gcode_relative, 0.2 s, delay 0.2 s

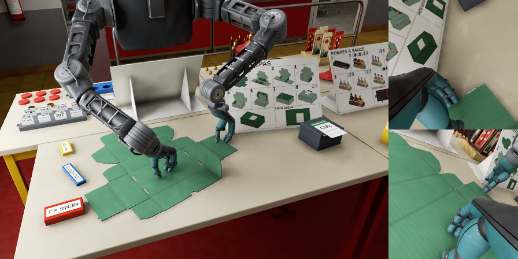R 536 -110 818, 2 -2 -100, -61 79 -3, 31, tips 15 24 124, 24 70 125, 6 70 125, -10 40 66. L 424 156 822, 11 -29 -95, 34 -89 31, 32, tips 15 -24 124, 23 -70 125, 6 -72 125, -10 -40 66. Base. Camera 1353 -246 1474, -82 25 -51, 31 95 -3

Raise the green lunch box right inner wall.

T1 G91 G1 X0.0 Y0.0 Z0.0 A0.0 B0.0 C0.0 S38.0
T2 G91 G1 X0.0 Y0.0 Z0.0 A0.0 B0.0 C0.0 S19.8
T2 M100 (index) 0.4 1.9 0.6
T2 M100 (middle) 0.3 4.1 -0.2
